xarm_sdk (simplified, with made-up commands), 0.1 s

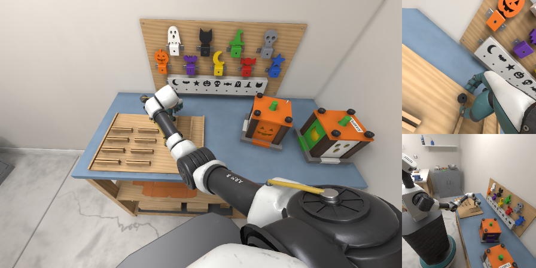R 676 -211 51, -1 0 -100, 88 -47 -1, 44, tips 15 17 124, 24 77 126, 7 76 125, -10 41 66, -21 39 59. Base. Head -29 49. Camera 79 -40 642, 55 -31 -77, -48 -88 2
arm.set_servo_cartesian([675.8, -210.6, 51.1, -179.5, 0.0, 61.6])
arm.set_gripper_position(391)
arm.move_thumb(15.0, 17.2, 124.5)
arm.move_index(23.6, 76.6, 125.5)
arm.move_middle(6.6, 76.1, 125.3)
arm.move_ring(-9.8, 40.7, 65.5)
arm.move_little(-20.9, 39.4, 59.4)
base.move(0.0, 0.0, 0.0)
head.move(-28.6, 48.8)

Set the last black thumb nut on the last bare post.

arm.set_servo_cartesian([676.8, -211.8, 51.0, -179.5, 0.0, 61.6])
arm.set_gripper_position(390)
arm.move_thumb(14.4, 17.4, 124.7)
arm.move_index(23.8, 77.2, 124.9)
arm.move_middle(6.1, 76.6, 125.1)
arm.move_ring(-9.9, 40.6, 65.1)
arm.move_little(-21.3, 39.4, 58.8)
base.move(-0.1, 0.0, 0.0)
head.move(-28.7, 48.6)
